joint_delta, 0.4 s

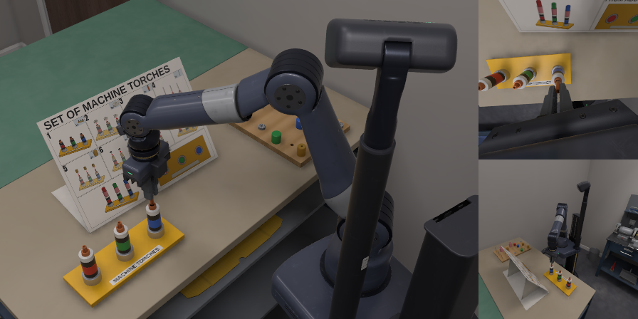R joints -44 33 75 0 71 18, 410 336 160, 1 0 -100, 44 -90 0, 8. Torso joints 520. Base. Camera -514 693 1147, 62 -40 -67, -54 -84 0

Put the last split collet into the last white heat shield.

R500506510500485500492 B500500500
